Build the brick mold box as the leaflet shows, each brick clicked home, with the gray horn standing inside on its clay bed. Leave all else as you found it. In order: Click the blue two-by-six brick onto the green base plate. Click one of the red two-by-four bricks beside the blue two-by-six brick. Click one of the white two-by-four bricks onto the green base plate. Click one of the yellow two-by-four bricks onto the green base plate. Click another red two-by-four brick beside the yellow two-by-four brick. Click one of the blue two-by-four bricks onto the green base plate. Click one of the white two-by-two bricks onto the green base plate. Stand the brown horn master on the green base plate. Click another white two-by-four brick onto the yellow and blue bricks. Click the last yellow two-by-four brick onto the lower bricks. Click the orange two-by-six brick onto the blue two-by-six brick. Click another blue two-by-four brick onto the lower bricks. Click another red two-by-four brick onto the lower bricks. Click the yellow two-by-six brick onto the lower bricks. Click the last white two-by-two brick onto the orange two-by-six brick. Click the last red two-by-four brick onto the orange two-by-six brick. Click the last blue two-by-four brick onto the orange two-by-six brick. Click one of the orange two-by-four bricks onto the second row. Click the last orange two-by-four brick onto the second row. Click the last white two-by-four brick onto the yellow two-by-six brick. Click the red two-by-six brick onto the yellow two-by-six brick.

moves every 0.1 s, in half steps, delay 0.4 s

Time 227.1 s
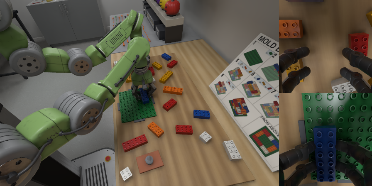C546 R493631374502600501402502482024t519480644i518520644m482520644r482480645e452576309 L488624422500600500600500498050t518533646i518467646m482467646r482533646e427583382

R500504498t500499500i500501500m500501500r500500501 L549502500500490502500t500498500i500502500m500502500r500498500
R497504497t500499500i500501500m500501500r500499500 L564502499500486502500t500494499i500509498m500509498r500491498
R497496497t500498499i500501500m500501500r500499500 L559500496500486500500t500501501i500497501m500497501r500503501
R497488497t500498500i500501500m500501500r500498500 L544498495501488498500i500498501m500498501r500502501
R497474497t500491501i500508501m500508501r500490501 L526498496501492498500
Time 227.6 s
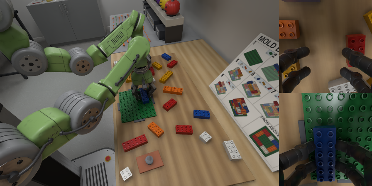C546 R493631374501600500402501482026t519479645i518521645m482521645r482479645e453575309 L491624423500600500600500500046t518531646i518469646m482469646r482531646e428583383

R499466496t500491501i500509501m500509501r500489501 L512500497501496498500
R507470488t500493501r500492501
R522480474t500497501
R548490453500502500500r500499500 L500498498
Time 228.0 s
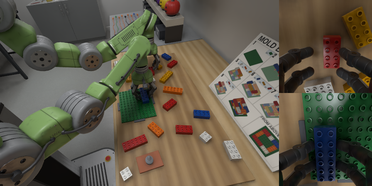C546 R493631374500600499402500482031t519477645i518523645m482523645r482477646e452575309 L502625423499600500600501509038t518528646i518474646m482474646r482526646e438580386

R570496433500504500500
R585498417500506500500
R591500409500506500500
R594500407500506500500
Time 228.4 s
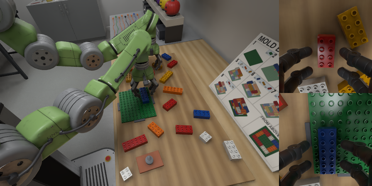C546 R495625373501600500402501482047t519468646i518532646m482532646r482468647e453573308 L505626423500600500599500511041t518529647i518471647m482471647r482529647e439580386

R594500407500506498500
R595500408500506498500
R595500408498506499500e552482477
R597500408498506500500e556476476
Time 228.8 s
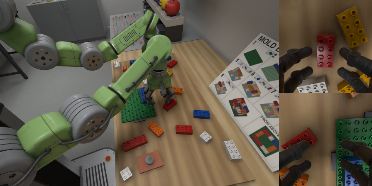C546 R510624358500600500401500485049t519467647i518532646m482532646r482467647e459573301 L505626423500600500599500511041t518529647i518471647m482471647r482529647e439580386

R595500408500506498500e560476475
R595502408500506498500
R593500409500506498500
R586498415
